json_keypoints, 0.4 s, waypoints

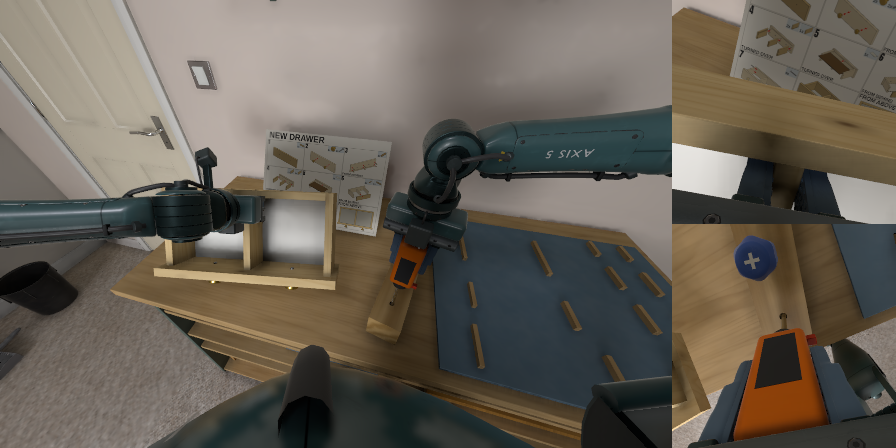R 367 -162 218, -3 5 -100, -54 -84 -2, 42. L 533 138 240, 82 -16 -55, -18 -98 1, 14. Base. Head -5 42. Camera 114 -7 549, 74 -7 -67, -9 -100 0
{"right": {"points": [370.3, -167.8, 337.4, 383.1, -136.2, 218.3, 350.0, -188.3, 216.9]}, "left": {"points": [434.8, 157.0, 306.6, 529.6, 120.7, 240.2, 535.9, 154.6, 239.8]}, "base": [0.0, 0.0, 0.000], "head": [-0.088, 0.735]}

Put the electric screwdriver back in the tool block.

{"right": {"points": [369.2, -167.6, 317.7, 379.5, -140.1, 198.5, 351.5, -184.1, 197.3]}, "left": {"points": [433.5, 156.8, 310.2, 529.1, 127.6, 242.9, 532.8, 147.6, 242.7]}, "head": [-0.090, 0.735]}
